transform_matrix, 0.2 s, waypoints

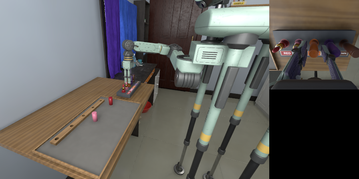R 602 -145 81, -1 1 -100, -5 -100 -1, 38. Base. Camera 313 681 419, 25 -87 -43, -96 -29 1
matrix: 0.999 -0.045 -0.009 0.602 -0.045 -0.999 0.007 -0.145 -0.009 -0.006 -1.000 0.081; gripper: 0.038
base: 0.000 0.000 0.000

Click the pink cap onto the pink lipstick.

matrix: 0.999 -0.045 -0.009 0.602 -0.045 -0.999 0.007 -0.145 -0.009 -0.006 -1.000 0.093
